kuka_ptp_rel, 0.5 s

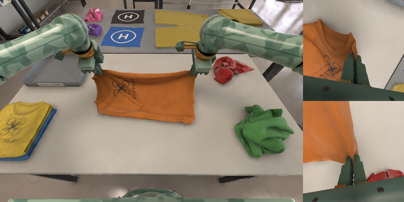R joints 94 37 -88 95 98 -95 -2, 585 -177 137, 31 0 -95, 95 0 31, 4. L joints 84 41 -74 94 98 -102 -8, 592 222 136, 29 -1 -96, 96 1 29, 3. Torso joints 291. Base. Head 0 54. Camera 159 0 516, 59 0 -81, 0 -100 0

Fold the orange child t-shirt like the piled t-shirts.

R: PTP_REL {A1 3.87, A2 0.40, A3 2.28, A4 1.57, A5 -3.21, A6 -0.54, A7 1.13}
R: GRIP(2.0)
L: PTP_REL {A1 3.71, A2 0.67, A3 2.39, A4 1.79, A5 -3.05, A6 0.04, A7 0.23}
L: GRIP(0.4)
